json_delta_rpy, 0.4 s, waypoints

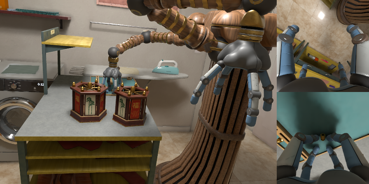R 623 -249 24, 0 0 -100, -45 89 0, 43, tips 0 -31 179, 31 0 179, 0 31 179, -31 0 179. L 202 655 340, 0 0 -100, 0 -100 0, 195, tips 0 110 179, 110 0 179, 0 -110 179, -110 0 179. Base. Camera 511 1218 544, -6 -94 -33, -99 2 10

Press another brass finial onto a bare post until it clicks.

{"right": {"position": {"x": 0.8, "y": -0.3, "z": 0.3}, "rotation": {"roll": 0.0, "pitch": 0.1, "yaw": 0.0}, "grip": 0.11, "thumb": {"thumb_x": 0.0, "thumb_y": 9.4, "thumb_z": -0.8}, "index": {"index_x": -9.6, "index_y": 0.0, "index_z": -1.4}, "middle": {"middle_x": 0.0, "middle_y": -8.5, "middle_z": -0.6}, "ring": {"ring_x": 9.4, "ring_y": 0.0, "ring_z": -1.5}}, "left": {"position": {"x": 0.1, "y": -0.3, "z": 0.3}, "rotation": {"roll": 0.0, "pitch": 0.2, "yaw": 0.0}}, "base": {"forward": 0.1, "left": 0.2, "turn_left": 0.0}}
